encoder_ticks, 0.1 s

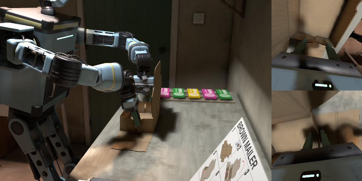R joints 96 32 -103 99 62 -67 72, 515 -136 56, 31 2 -95, 6 -100 -1, 26. L joints 98 23 -98 87 84 -80 -23, 496 100 85, 1 2 -100, -100 -3 -1, 65. Torso joints 490. Base. Camera 740 -1237 556, -20 93 -30, 98 21 0
3140,2416,873,3177,2757,1287,2868,26,3158,2314,935,3043,3000,1137,1784,65,490,0,0,2048

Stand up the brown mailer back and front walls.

3190,2437,880,3219,2800,1253,2871,26,3149,2316,924,3049,2978,1153,1794,66,489,0,0,2048
